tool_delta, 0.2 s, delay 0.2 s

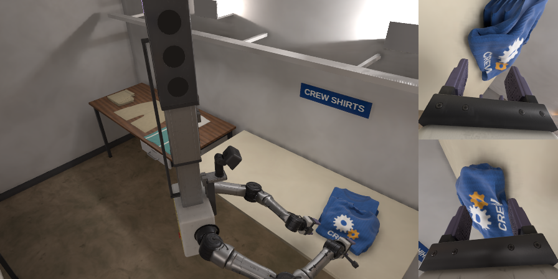R 646 1430 1037, 69 57 45, -48 82 -31, 63. L 504 1429 1180, 77 57 29, 53 -82 20, 64. Base. Camera 1529, -4 55 83, 100 7 0

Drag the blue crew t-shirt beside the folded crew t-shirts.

R500523516 L500476517500500500500 B500500500
